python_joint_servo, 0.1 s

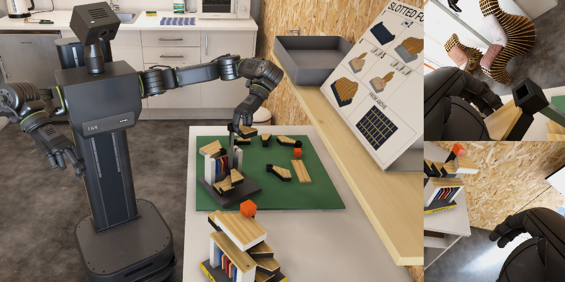R joints 129 55 -105 102 97 -60 24, 552 -196 1081, 13 6 -99, 90 42 14, 60, tips 12 3 105, 20 75 105, 6 76 105, -9 34 55, -18 33 50. L joints 116 69 -101 82 136 -79 -67, 511 331 1019, 14 -12 -98, -18 97 -14, 30, tips 12 -11 104, 20 -52 105, 5 -55 105, -8 -36 47, -19 -36 43. Torso joints 593. Base. Camera 1266 -238 1561, -73 44 -53, 51 86 1
right.servo_j([2.243, 0.957, -1.837, 1.774, 1.692, -1.049, 0.427])
right.gripper.move(0.060)
right.move_thumb(0.012, 0.003, 0.105)
right.move_index(0.020, 0.075, 0.105)
right.move_middle(0.006, 0.076, 0.105)
right.move_ring(-0.009, 0.034, 0.055)
right.move_little(-0.018, 0.033, 0.050)
left.servo_j([2.016, 1.200, -1.760, 1.435, 2.369, -1.371, -1.164])
left.gripper.move(0.030)
left.move_thumb(0.012, -0.011, 0.104)
left.move_index(0.020, -0.052, 0.105)
left.move_middle(0.005, -0.055, 0.105)
left.move_ring(-0.008, -0.036, 0.047)
left.move_little(-0.019, -0.036, 0.043)
torso.move(0.593)
base.move(0.000, 0.000, 0.000)

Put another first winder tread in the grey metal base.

right.servo_j([2.243, 0.956, -1.837, 1.773, 1.693, -1.050, 0.426])
right.move_thumb(0.012, 0.004, 0.105)
right.move_index(0.020, 0.076, 0.105)
left.servo_j([2.004, 1.205, -1.761, 1.443, 2.366, -1.360, -1.169])
left.gripper.move(0.014)
left.move_thumb(0.012, -0.028, 0.102)
left.move_index(0.019, -0.048, 0.104)
left.move_middle(0.004, -0.044, 0.101)
left.move_ring(-0.008, -0.035, 0.047)
left.move_little(-0.018, -0.036, 0.043)
